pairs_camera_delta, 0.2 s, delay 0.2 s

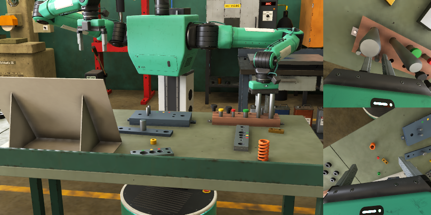R -296 -256 1559, 2 96 27, 91 10 -41, 110. L 420 9 1516, 1 96 26, -100 4 -7, 26. Base. Camera 474, -2 -96 -27

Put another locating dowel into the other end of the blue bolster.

R: position x=+0 y=+0 z=+0 rotation rx=-0.1 ry=+0.0 rz=+0.0 | L: position x=+0 y=+4 z=+1 | base forward=+0 left=+0 turn_left=+0.0
